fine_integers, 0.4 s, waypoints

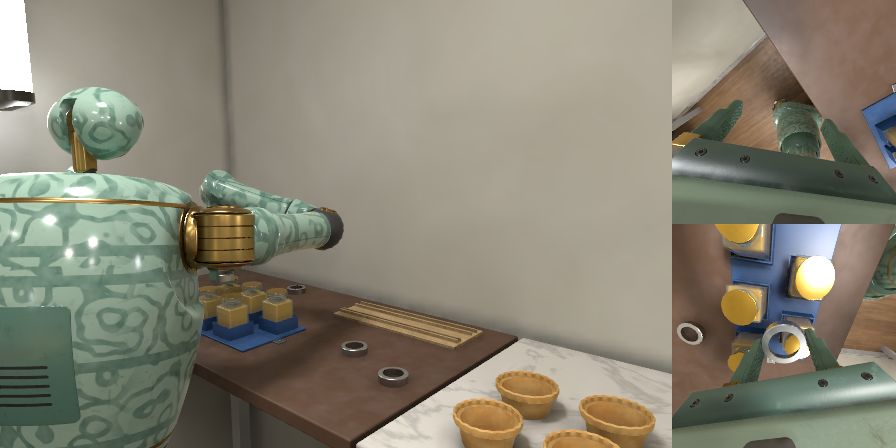R 450 -125 135, -1 0 -100, -94 33 0, 57. L 481 236 153, 0 -1 -100, 0 -100 1, 110. Base. Camera -772 -491 435, 99 7 -14, 6 -100 -2
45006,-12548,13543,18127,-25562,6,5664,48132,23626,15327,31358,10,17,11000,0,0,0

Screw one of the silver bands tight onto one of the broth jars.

44122,-8962,12486,23524,-20812,-18,4653,48125,23623,15353,31354,10,25,11000,-1,-8,5
